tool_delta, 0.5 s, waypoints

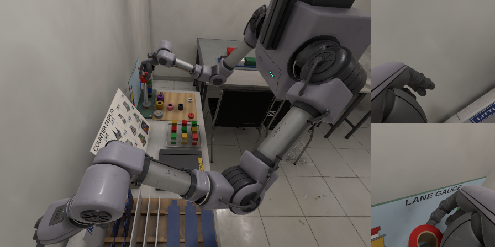R -208 566 1016, -25 94 -24, -65 3 76, 29, tips 14 14 125, 23 72 126, 5 45 63, -12 43 56, -28 39 51. L -218 487 158, 0 100 2, 100 0 2, 96, tips 15 12 123, 26 -105 124, 5 -106 125, -16 -106 122, -40 -102 103. Base. Camera 1633, 5 68 74, 100 -7 0

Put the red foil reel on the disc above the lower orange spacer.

R461504608500500500485t502512499i499488498m500500500r500500500l500500500 L500500500 B500500500
